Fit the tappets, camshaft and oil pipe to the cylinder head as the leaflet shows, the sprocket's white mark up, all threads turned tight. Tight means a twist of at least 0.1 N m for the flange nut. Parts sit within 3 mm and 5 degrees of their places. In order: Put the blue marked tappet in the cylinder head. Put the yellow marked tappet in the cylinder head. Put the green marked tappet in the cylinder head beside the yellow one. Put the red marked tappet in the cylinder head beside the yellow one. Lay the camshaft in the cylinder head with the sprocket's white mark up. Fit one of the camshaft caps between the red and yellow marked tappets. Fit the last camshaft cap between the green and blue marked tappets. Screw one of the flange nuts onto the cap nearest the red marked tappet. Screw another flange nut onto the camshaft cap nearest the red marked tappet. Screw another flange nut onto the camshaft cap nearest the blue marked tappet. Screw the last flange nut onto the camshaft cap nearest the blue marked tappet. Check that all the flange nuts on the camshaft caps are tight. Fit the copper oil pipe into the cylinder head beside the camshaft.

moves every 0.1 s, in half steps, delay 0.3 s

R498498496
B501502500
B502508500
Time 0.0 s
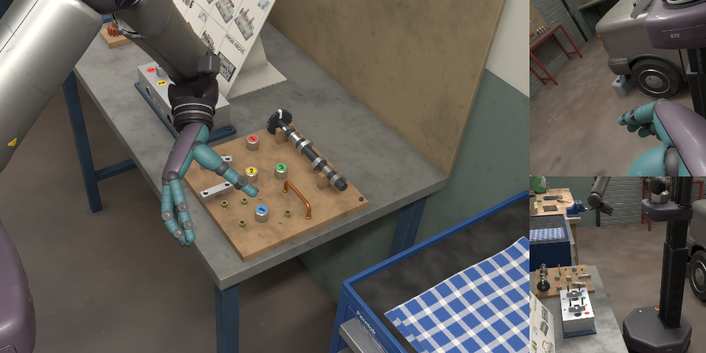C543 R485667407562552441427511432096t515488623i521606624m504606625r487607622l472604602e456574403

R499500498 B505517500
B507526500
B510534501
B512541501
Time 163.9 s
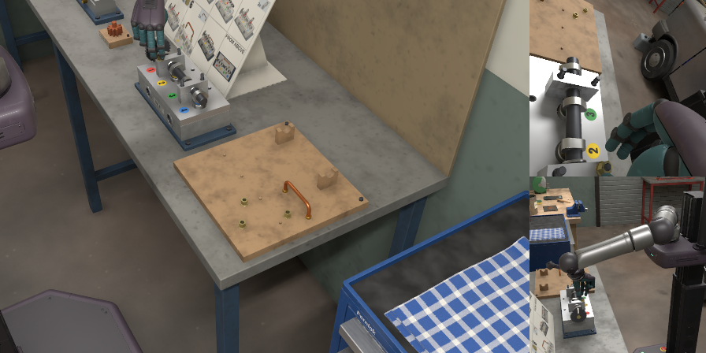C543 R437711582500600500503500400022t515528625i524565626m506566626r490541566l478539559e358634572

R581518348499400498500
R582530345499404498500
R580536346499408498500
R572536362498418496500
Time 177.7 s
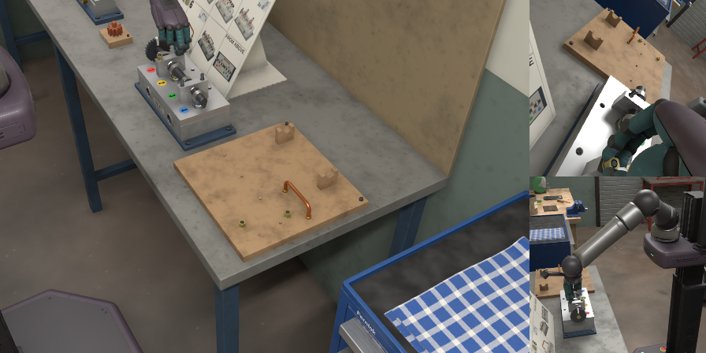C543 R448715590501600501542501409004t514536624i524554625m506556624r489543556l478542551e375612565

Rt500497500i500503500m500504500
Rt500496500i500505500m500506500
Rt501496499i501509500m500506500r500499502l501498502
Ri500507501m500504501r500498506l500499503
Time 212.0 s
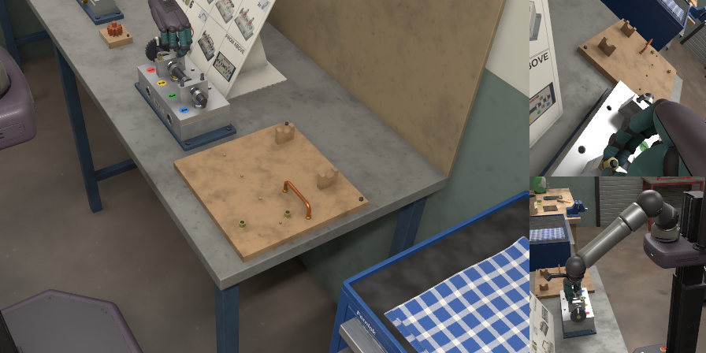C543 R448716590500600500561500421007t516535624i523556625m507557626r490540564l479539558e372612566

R498500496502552499500r500500497l500500498
R498500496502558499500t503520492i499493497m500487493r500500497l500500498
R498500496501560502500t505523491i499492497m499485493l500500498
R498498496501558502500t506525490i499491497m498483492r500501498l500501498
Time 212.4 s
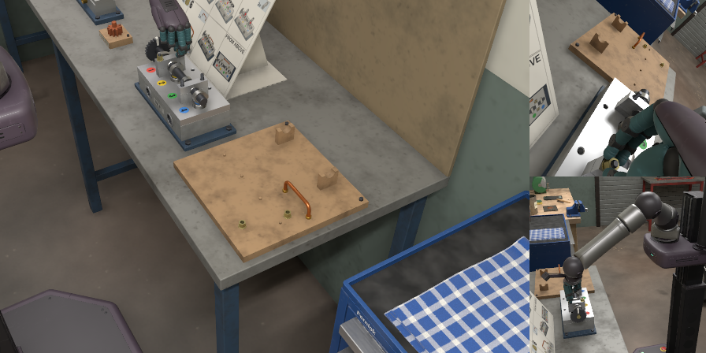C543 R448716590500600500555500417007t514535624i523555625m506558626r490540561l479540555e373614566

R498498496501554502500t507525490m498482491
R496500496501550502500t509525490i498494498m500482491l500501499
R494500496501548502500t511526490i499498499r499501499l500501499
R496500497503548501500t511526490i498496498m496479489
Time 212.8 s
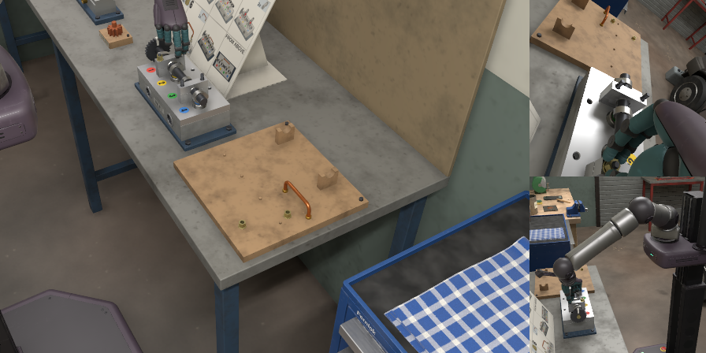C543 R449716590501600500528500404007t511535624i523553624m506560627r491540558l479540552e379618568

R497500499503548501500
R499500498503544501500t509518494i499495498m494483492
R497500499503532501500t504505499i500499500m498495498
R497500499503520501500t502499500i501502500m500500499
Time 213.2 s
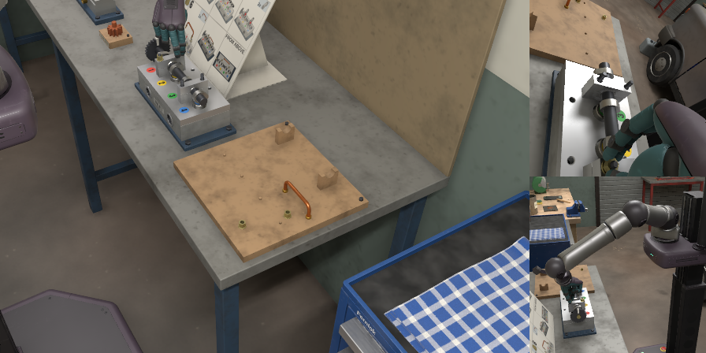C543 R448715590500600499503499400007t510535624i523554625m511561628r490541557l478541551e385622568

R495500498t503497500i500505500m500502499
Rt503495500i500506500m500505499r500500501l500500501
Rt504493500i500509501m498505498r500498503
Rt504497501m496502498r500499506l501498505
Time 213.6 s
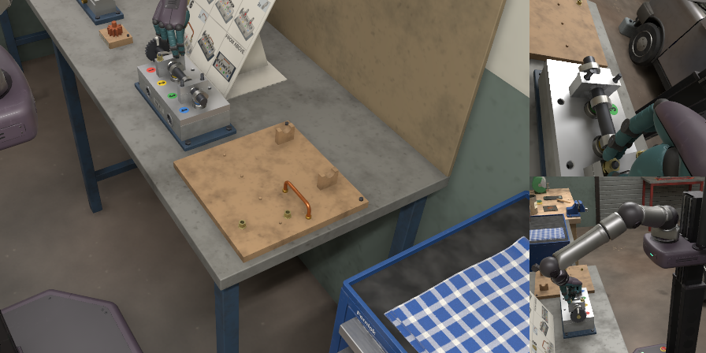C543 R448715590500600500484500401010t508533624i523555624m512563628r490542557l478541551e389624567

R501498497500500500500m497499498l500499503
Rm496496499r500500503l501498504
Rt501501500m497495499r500500502l501498503
Rm497494499r500500502l501499503
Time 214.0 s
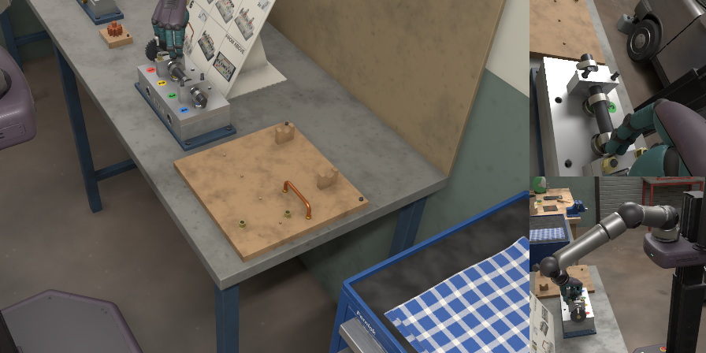C543 R448716590500600500482500402024t513528624i523564625m509569626r490540561l479540554e389624567

Rm498493498r500500502
Rm498492498r500500502
Rm499492497l500500501
Rm499491497
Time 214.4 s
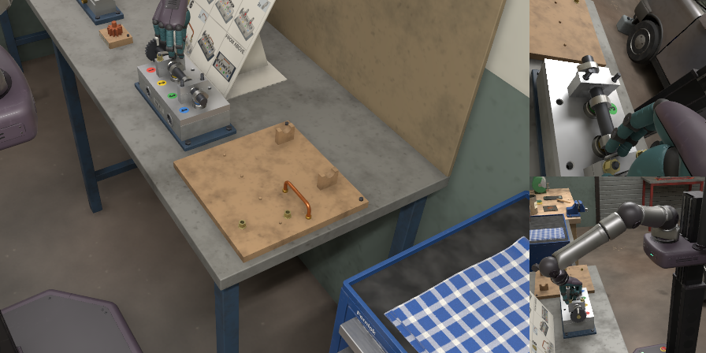C543 R449716589500600500482500402022t514529625i523564625m506568626r490540564l479539558e390624567

R496500500500490500500m499490497
R496500500502452499500
R496500502503408501500m499490496
R496498502503372501500m500490496
R496496502500364500500
R497494499499394498500
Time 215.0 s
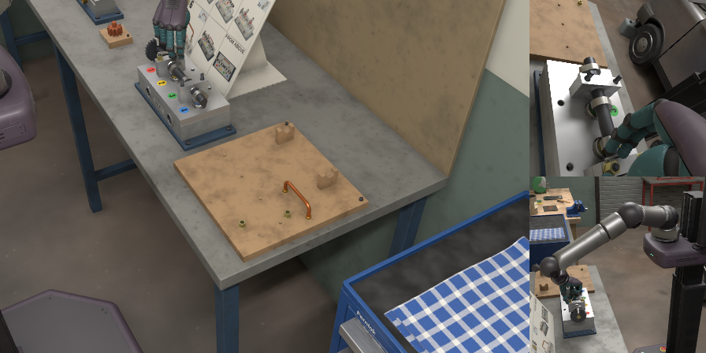C543 R449716589500600499485499401022t514529625i523564625m505567626r490540566l479538559e388624567

hold
Rm501505502
Rm501507503
R499498498500496500500
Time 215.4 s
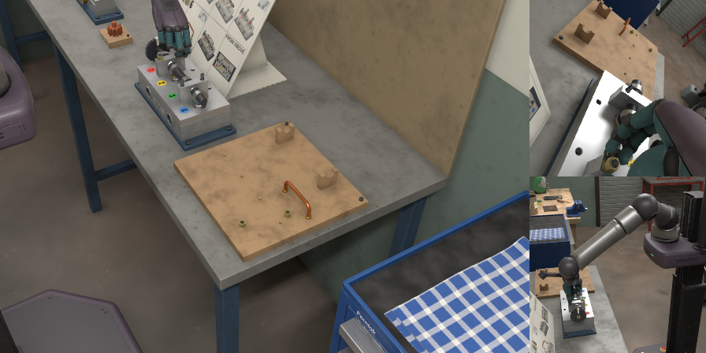C543 R448716590500600501543501410017t515529625i523564625m505559623r490540566l479538559e374614567

hold
Rm500501500
Rt500506500i500495500m500495500
Rm500495500
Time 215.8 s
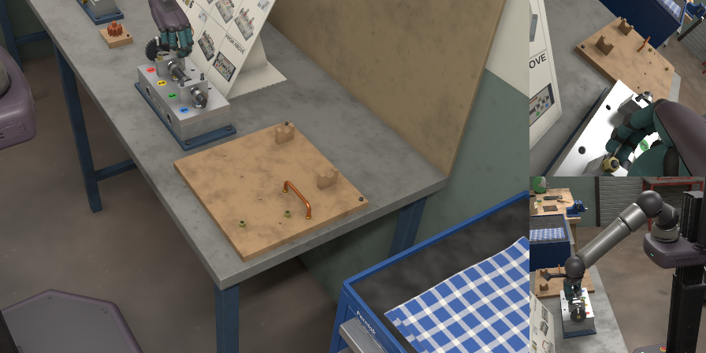C543 R448716590500600500560500420020t515529625i523564625m506563625r490540566l479538559e372613566

Rt500506500i500495500m500495500
Rt500501500i500495500m500495500
Ri500495500m500495500
Ri500494500m500495500
Rt501510497i499497498m500497498
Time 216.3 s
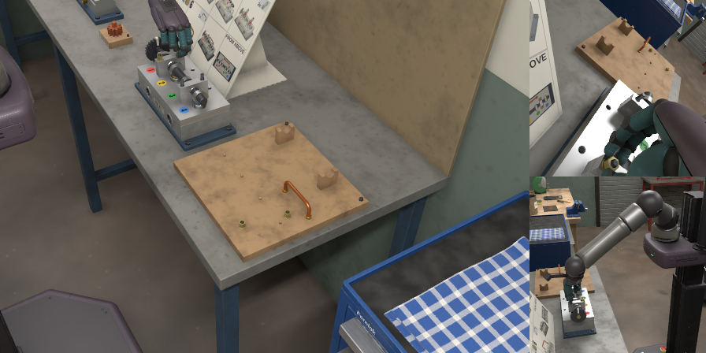C543 R448716590500600500560500420010t515534625i524559625m506559625r490540566l479538559e372612566

Rt503523491i498492496m500493495r500501498l500501498
Rt504534485i497487494m499487492r500500497l501500497
Rt504534484i497485494m499485492r500500497l501501497
R500498496500504500500m499484491r500500497l501501497
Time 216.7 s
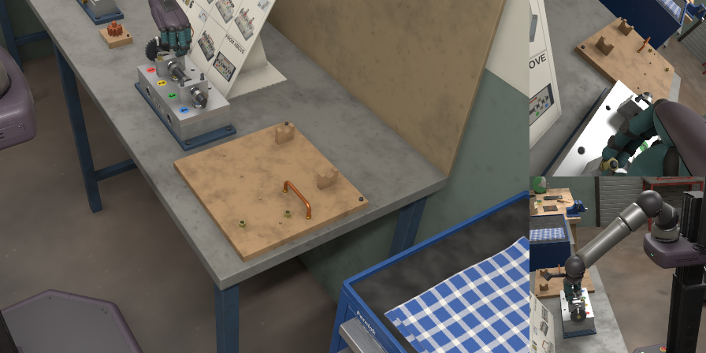C543 R448715590500600500560500420007t515533625i524555626m506555626r490540566l479538559e372612566

R500498496502520499500t503525489i497490495m499487493r500500497
R502500499502536499500t502527488m496486492r500500497l500500498
R502500499502550499500t503531486i497488495m495484491r500500497l500500498
R500500496500556500500t504524490i498492496m498487493l500500498
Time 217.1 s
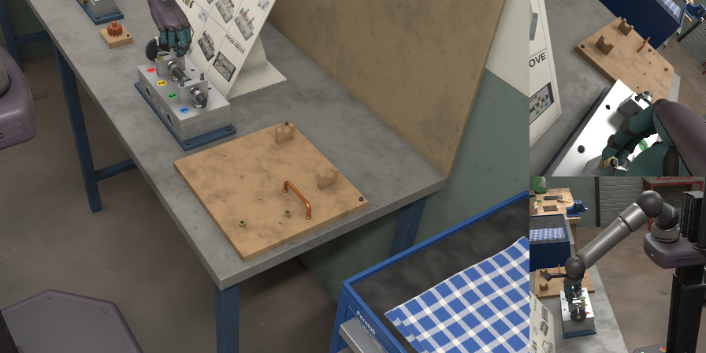C543 R448716590500600500559500420005t516536624i524555625m509557625r490540562l479540556e372613566

R499498494501554502500t506526489i498491497m500485493r500501497l500501498
R497498495501552502500t508529486i498491496m500483491
R497498495501546502500t509532484i497489495m499481489l500501499
R496498493500544500500m500482490r500501499l500501499
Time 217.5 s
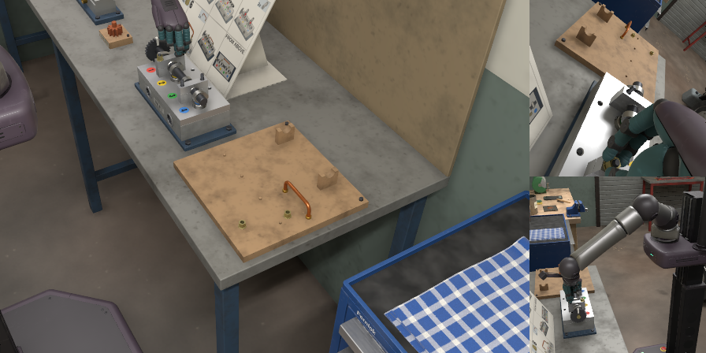C543 R448716590501600500545500410003t512537624i524553624m504557625r490540559l479540553e376616567

R498498492500540500500t509530485
R501498493502536499500t507531485i496487494m499484491r499502499
hold
hold
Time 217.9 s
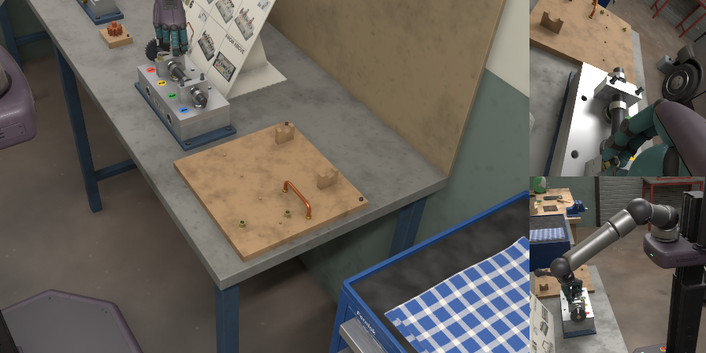C543 R448716590500600500517500401002t512538623i525554624m506557625r490541557l478541551e381620568

R502498495500506500500t511529486i495483492m501497499
hold
Ri496481491
Rt513526487i498482492
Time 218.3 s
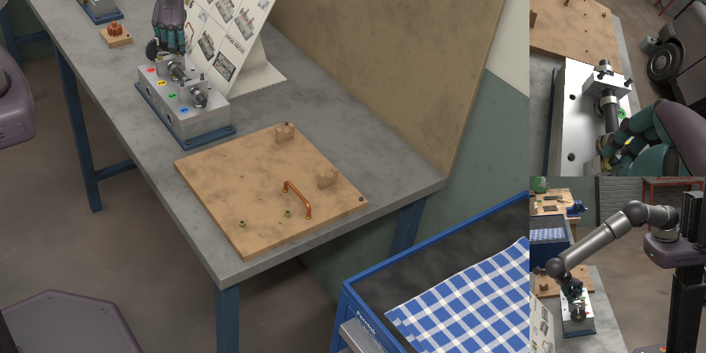C543 R448716590500600500502500400000t508542622i525556625m504548621r490543556l478542551e385622568

R504498494t509519492i500485495m500499500
Rt503505499i501495499m500499500
Rt500496501i500502500m500499499
Rt501494501i499505500m500501498
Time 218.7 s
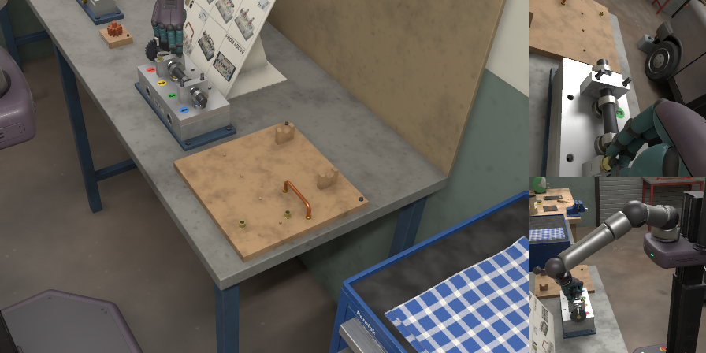C543 R447716590500600500501500400000t508543622i520558626m506548622r490543556l478542551e385622568

Rt502492501i499507500m500505499
Rt506489502i501507500m500511501r500499502l500499501
Rt509489502i501503500m500513502r500498506l501498505
Rt509492502i502500500m500510503r500499504l500498504
